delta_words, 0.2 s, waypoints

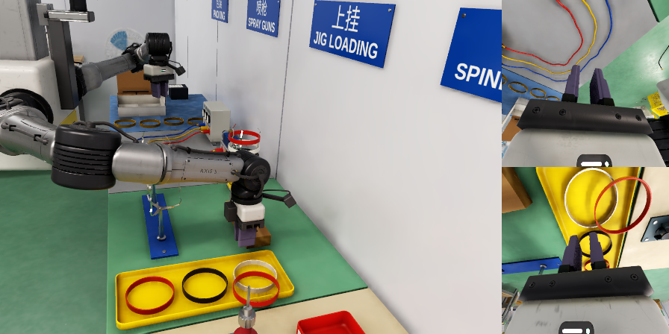R 16 510 738, 1 100 -3, 35 -3 -94, 16. L -311 334 1364, 0 100 -1, -66 0 -75, 20. Camera 623, 2 41 91, 100 -6 0

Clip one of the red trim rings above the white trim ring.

R right 14 down 36 near 20 cw 2 L up 1 near 1 tipaway 0
